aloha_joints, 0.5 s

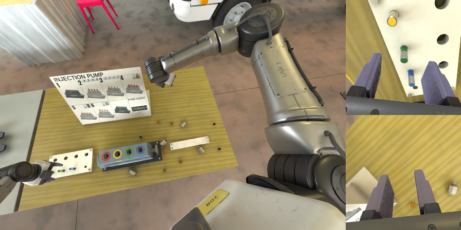R joints 97 36 -116 103 67 -86 -49, 553 -240 267, 24 -42 -87, -86 -51 0, 33. L joints 78 54 -118 69 97 -52 -124, 532 483 80, 0 0 -100, 65 -76 0, 59. Torso joints 441. Base. Camera 207 -32 785, 31 -21 -93, -57 -82 0
[1.354, 0.938, -2.063, 1.212, 1.695, -0.899, -2.166, 0.62, 1.687, 0.624, -2.019, 1.800, 1.173, -1.500, -0.852, 0.35, 0.441, 0.000, 0.000, 0.000]

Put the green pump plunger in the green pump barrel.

[1.302, 0.890, -2.075, 1.132, 1.736, -0.855, -2.199, 0.14, 1.684, 0.623, -2.020, 1.800, 1.171, -1.498, -0.850, 0.35, 0.442, 0.000, 0.000, 0.000]
